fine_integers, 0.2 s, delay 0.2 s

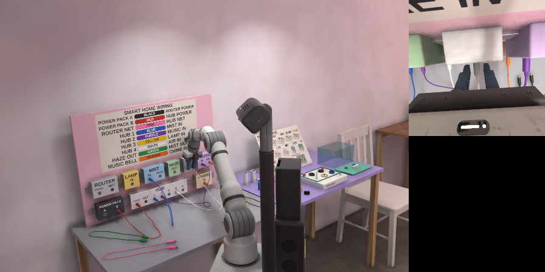R 461 -605 954, 26 -22 -94, -63 -78 0, 26. Base. Camera -231 1455 1691, 27 -93 -25, -96 -26 -6
46138,-60492,95375,28101,-9974,4895,2551,0,0,0

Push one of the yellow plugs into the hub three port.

42682,-57036,98875,29178,-7252,5325,2551,15,-2,0
